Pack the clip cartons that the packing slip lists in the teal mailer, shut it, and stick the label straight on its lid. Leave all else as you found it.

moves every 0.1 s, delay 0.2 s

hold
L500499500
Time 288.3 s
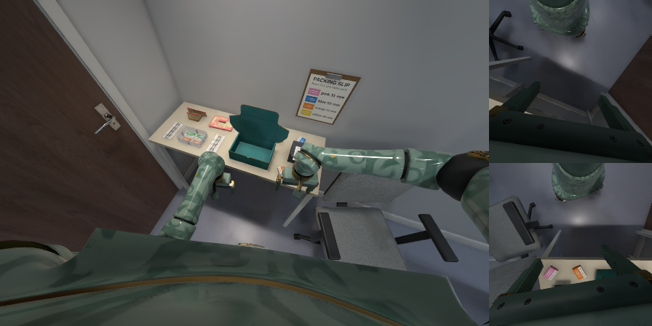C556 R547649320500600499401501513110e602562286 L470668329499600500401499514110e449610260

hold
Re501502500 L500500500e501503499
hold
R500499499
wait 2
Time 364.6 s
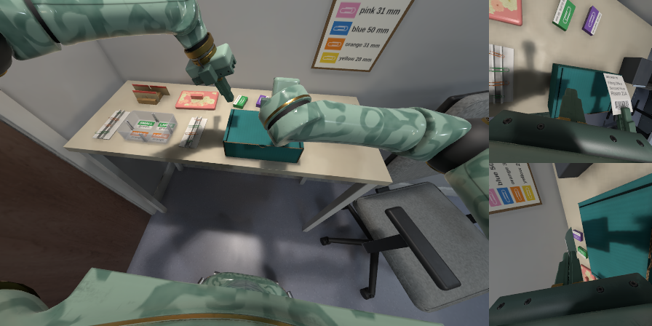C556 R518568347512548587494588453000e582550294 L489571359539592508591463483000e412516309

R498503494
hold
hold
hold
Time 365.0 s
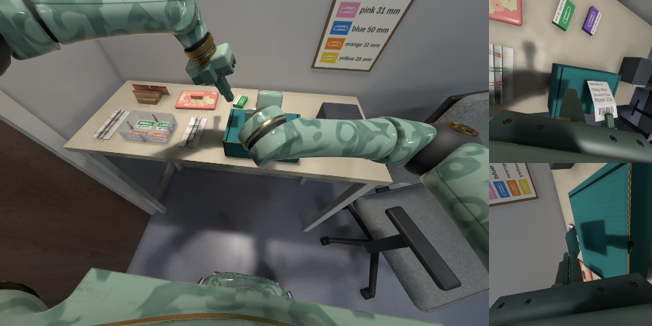C556 R514570343511547588494588454000e580552294 L489571359539592508591463483000e412516309

hold
hold
R501499499
hold
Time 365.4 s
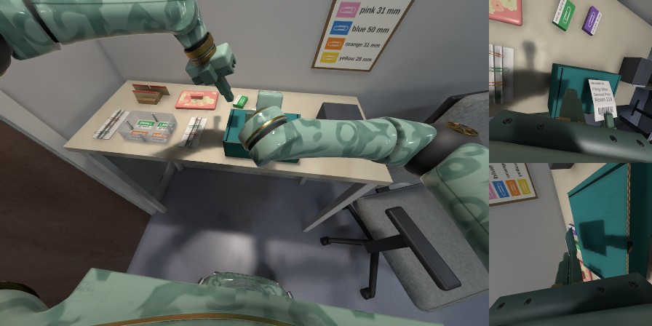C556 R514570343511547588494588453000e580552294 L489571359539592508591463483000e412516309

hold
hold
R500510499 L520505497499500502500
R500520498 L539510495498500505500
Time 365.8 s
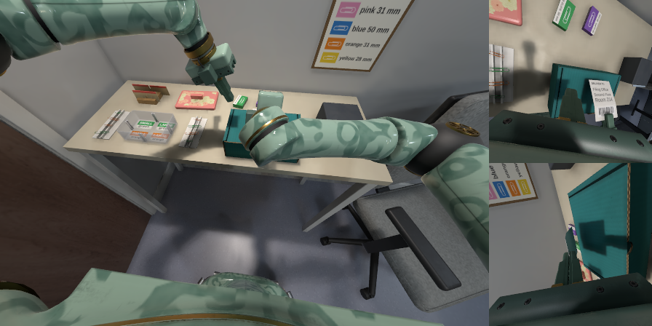C556 R514571343511547588494588454000e580552294 L489571359539592508591463484000e412516309

R501524495 L549513494497500506500
R499522491 L547513493497499505500e550499508
R498521491 L540513490498499505500
R499519493 L531513488499500504500
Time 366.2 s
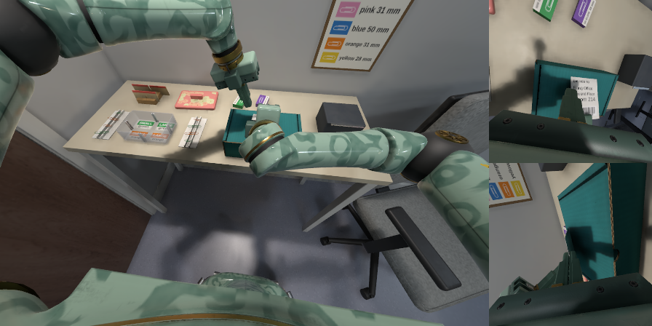C556 R514580341511547588494588453000e580558292 L507577357532595504594469485000e431517313

R500513496 L517515485
L504515483
L498513484
L498511487
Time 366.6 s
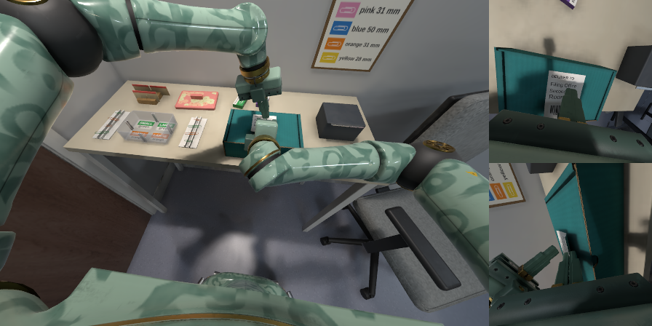C556 R514586339511547588494588454000e580561291 L515583351528596503595473486000e438518314

L499510492
L499509497
L500507498
hold
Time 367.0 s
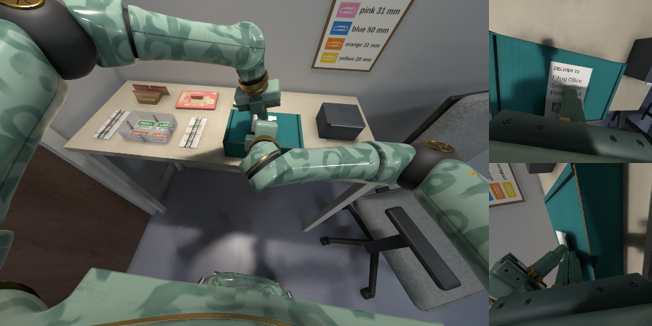C556 R514586339511548587495588453000e580561291 L515587348529596504595472486000e436519314

hold
R500495501501501500510
R500493501
R499497499501500500500
R499498497
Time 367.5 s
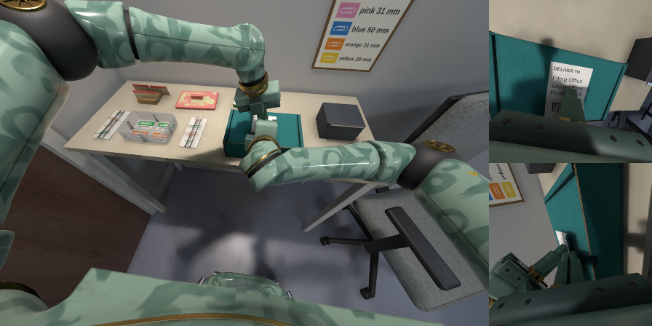C556 R514585340511548587494588453010e580561292 L515587348529596503595472486000e436520314

R498498490e499502500
R498499484e498506499
R498499483e497510497
R501497483498500500510e499511496 L500503500
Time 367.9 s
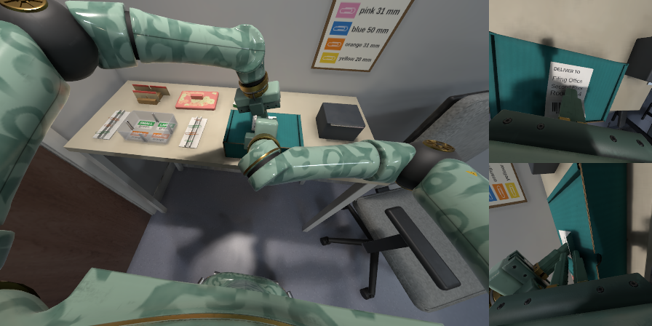C556 R514584337511547588494588454010e579562291 L515587348529596503595472486000e436520314

R516487484490500501500e513502495 L500495500
R533477486482500502511e529485496 L500488504
R540471487479500502500e539459499 L502489519
R542470486477500502513e542449496 L504497531
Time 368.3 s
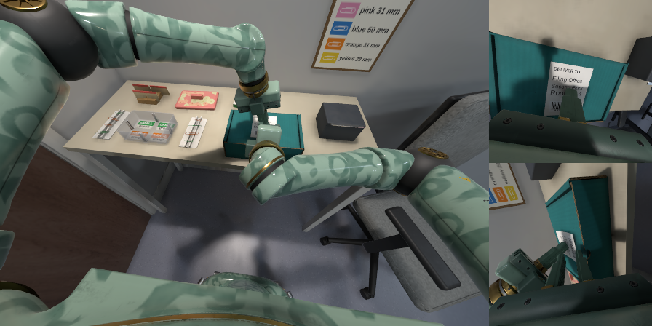C556 R520579329510558581493581442031e585561289 L515585348528596503595472486000e436519314

R543472487477501502500e542456488 L503507523
R546473488478501502518e541465481 L501511509
R548476490481500502500e540476475 L500507500
R550480493483500502518e537484472 L500501499
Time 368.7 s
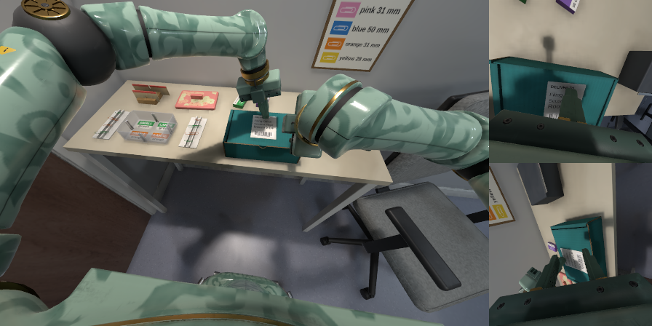C556 R536568324508579561490561422059e602544284 L516586357528596503595472486000e442523314

R552483496484500502500e532487472 L500495499
R548485497485500502500e527487474 L500489495
R530490497491501501500e515491484 L497489478e487483498
R511495498497501500500 L494493459e479478496
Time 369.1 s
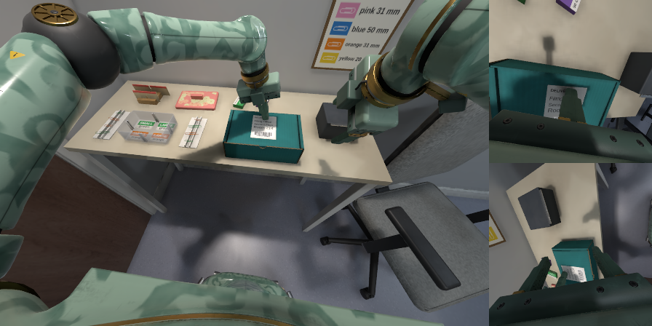C556 R557560321505592539489540409080e616538273 L516585357528596503595472486000e441521314

L493500453e478481495
L494505458
L497510474
R500500500500500500500 L498512490
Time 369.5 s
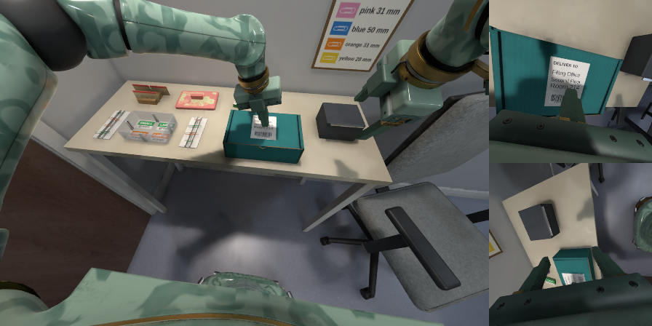C556 R562559321504594534488534407080e618537271 L514584341529596504595472486000e433514313

L499509498
L500500500
L499484500
L495468501500500500520
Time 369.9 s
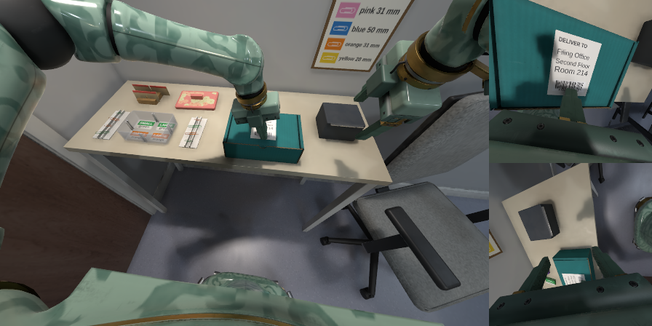C556 R562559321504594534488534407080e618537271 L513588337529596503595472486000e432515313

R499499499 L480464503
L465470506500500500537e471485491
L457475509e466487489
L455477509500500501520
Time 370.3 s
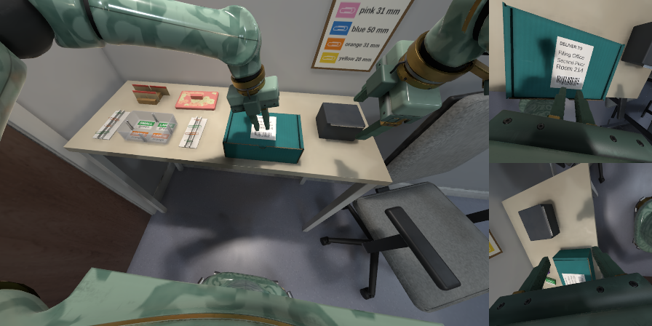C556 R562559321504594534488534407080e617537272 L508576338529596504595472486035e424509310

L455478509
L454478509499500500520
L454478509499500500500
L456479508e473495484
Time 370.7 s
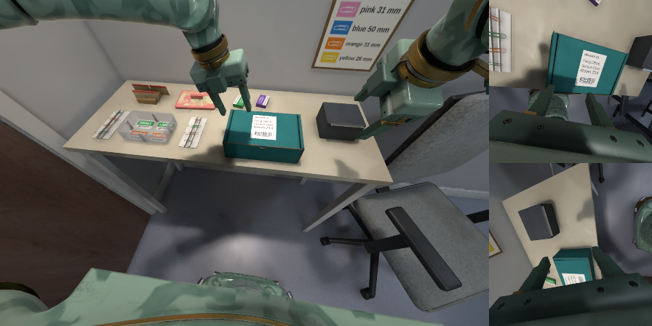C556 R562558321504594534488534407080e618537271 L489565342528596504595472486075e408506304

L473487504
L491495501
hold
hold
